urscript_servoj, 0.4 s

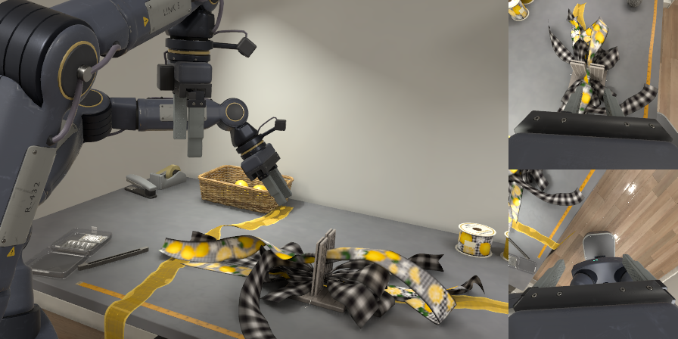R joints -50 32 2 58 -14 106 50, 372 61 444, 0 0 -100, 0 -100 0, 110. L joints 47 49 60 61 -41 59 140, 663 372 236, 51 -31 -80, -58 -81 -6, 40. Torso joints 576. Camera 212 -756 631, 30 91 -27, 95 -30 5
servoj([-0.8707, 0.5627, 0.0365, 1.0042, -0.2417, 1.8479, 0.8694]) # right
rq_move(0) # right
servoj([0.8188, 0.8529, 1.0528, 1.0578, -0.7152, 1.0270, 2.4397]) # left
rq_move(163) # left
set_torso([0.576])

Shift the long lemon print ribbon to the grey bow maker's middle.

servoj([-0.8698, 0.5641, 0.0362, 1.0010, -0.2422, 1.8493, 0.8679]) # right
servoj([0.9225, 0.7739, 1.1343, 1.1545, -0.6543, 1.0114, 2.4419]) # left
